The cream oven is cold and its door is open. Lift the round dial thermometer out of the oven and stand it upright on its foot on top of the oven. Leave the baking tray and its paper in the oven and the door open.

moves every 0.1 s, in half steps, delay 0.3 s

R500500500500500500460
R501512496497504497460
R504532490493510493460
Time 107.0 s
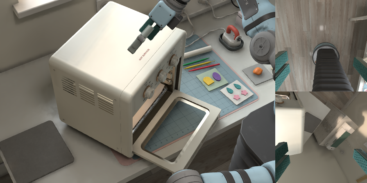C549 R503714477443581486469463412120e567681534 L523734346500600500449500586120e579688362

R508554483488518489460
R509568478485524486464 L500500500
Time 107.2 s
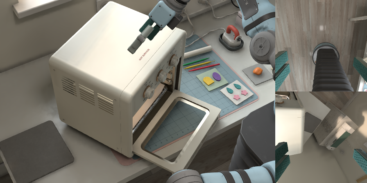C549 R503715477444581486468463413112e566682534 L523734346500600500449500586120e579688362

R510578474484528482500
R513584474481530482500
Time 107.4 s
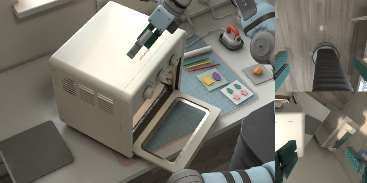C549 R503720475446583486461460417075e563685534 L523734346500600500449500586120e579688362

R516588474481530482500
R514588475479530484500
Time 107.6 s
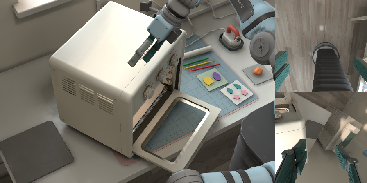C549 R504728472449585486451458424059e560688534 L523734346500600500449500586120e579688362

R515592478478532483500
R516596477478536483500e476566494
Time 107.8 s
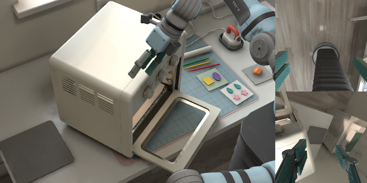C549 R505738469453587485440456433059e555695533 L523734346500600500449500586120e579688362

R519600479478538483500e484544494
R522600482477540484500e494548497
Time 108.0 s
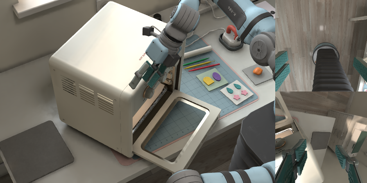C549 R507748467456588484431455444059e551705533 L523734346500600500449500586120e579688362

R526604483475544486500e500550500 Le501496501
R528604490474546487500
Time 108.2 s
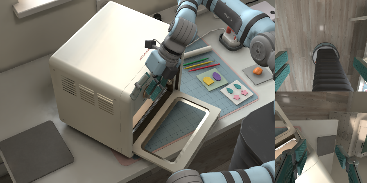C549 R508758465459590482421456458059e549710532 L523734346500600500449500586120e579688362

R530598497474548490500
R529598504473550491500
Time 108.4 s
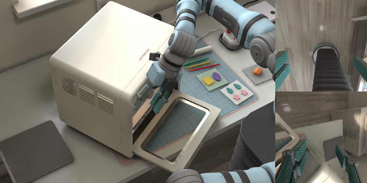C549 R510770463461590480413457475059e549716532 L523735346500600500449500586120e579689362

R528590514476552494500
R528582520477552495500
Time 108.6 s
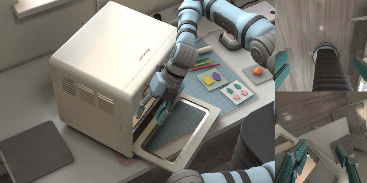C549 R513780462460589478409458495059e552726533 L523734345500600500449500586120e579688362

R527574527479552500500
R524568536480554504500
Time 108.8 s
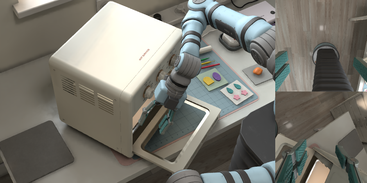C549 R516790463458588477409461516059e557734534 L523734346500600500449500586120e579688362

R523562546482554505500
R522556553483556506500
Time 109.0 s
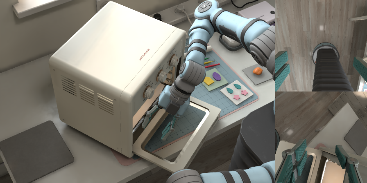C549 R519798466454586478414463536059e565742535 L523734346500600500449500586120e579688362

R517548559483556509500
R514546564485558513500
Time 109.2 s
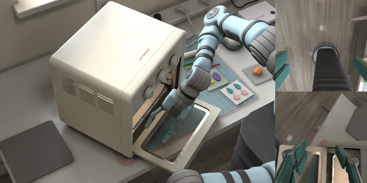C549 R521805470448584482424465555059e574747535 L523734346500600500449500586120e579688362

R512542570485556516500
R510536569487552518500
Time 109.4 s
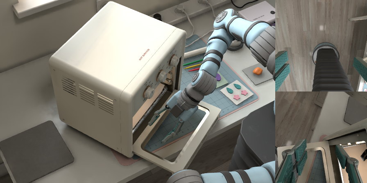C549 R523810476443581488438467571059e582750535 L523734346500600500449500586120e579688362

R509532570488550519500
R507532569488550519500
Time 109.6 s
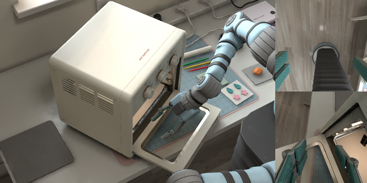C549 R524815484437577496456468584059e591753535 L523734346500600500449500586120e579688362

R503530568488548522500
R500528565488548522500
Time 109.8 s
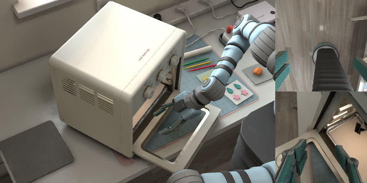C549 R525818491432573504473470592059e597754533 L523734346500600500449500586120e579688362

R497524560488546525500
R494524557488546525500
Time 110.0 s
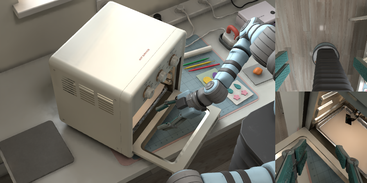C549 R525822498428568513492474596059e603756531 L523734346500600500449500586120e579688362

R488522551487544526500
R482522549487546529500
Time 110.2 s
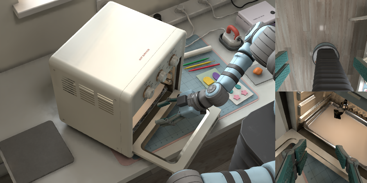C549 R525824504425563522510478597059e606759528 L523734346500600500449500586120e579688362

R478516539488544527500
R477510528488538525500
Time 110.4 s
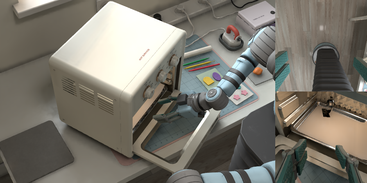C549 R524827510424557531527485595059e608763525 L523734346500600500449500586120e579688362

R482506516491526516500
R489502506496512507500
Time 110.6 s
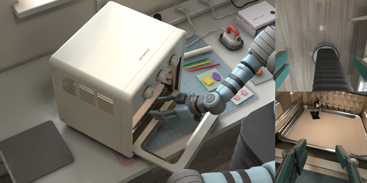C549 R522829514424551540543493590059e607767520 L523734346500600500449500586120e579688362

hold
R499498499
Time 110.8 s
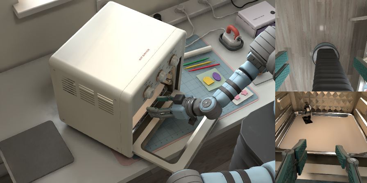C549 R520830516425547546552499585059e606770517 L523734346500600500449500586120e579688362

hold
hold
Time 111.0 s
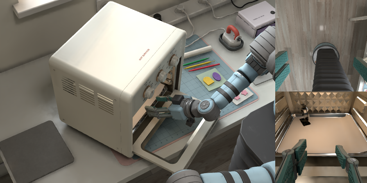C549 R520830517425547547554500584059e606770517 L523734346500600500449500586120e579688362

R486500503502492504500
R469500507502484507500
R452500511503476508500
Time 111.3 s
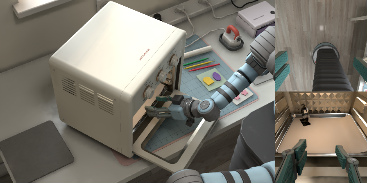C549 R520830517425547547554500584059e606770517 L523734346500600500449500586120e579688362

R443500512505472510500
R433500514506472511500
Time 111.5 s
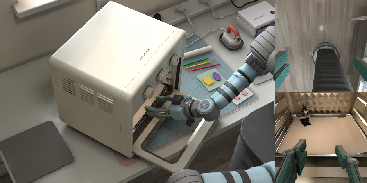C549 R518830517423545545550500586059e604770518 L523734346500600500449500586120e579688362

R426500516505474513500
R427500517503480508500
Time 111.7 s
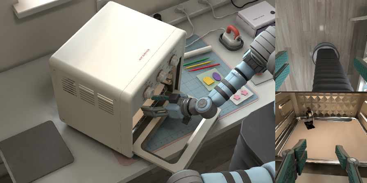C549 R512830518418542538542501591059e600769520 L523734346500600500449500586120e579688362

R436500517502486504500
R447500514
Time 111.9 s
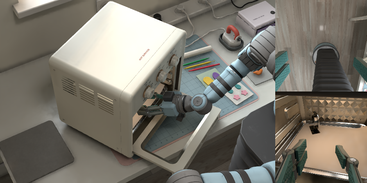C549 R505830520412537531533500594059e595769520 L523734346500600500449500586120e579688362

R461502510
R476500505
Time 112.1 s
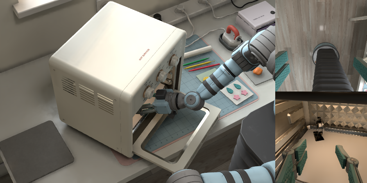C549 R497830522410534525527500596059e590769520 L523734346500600500449500586120e579688362

R492498503
hold
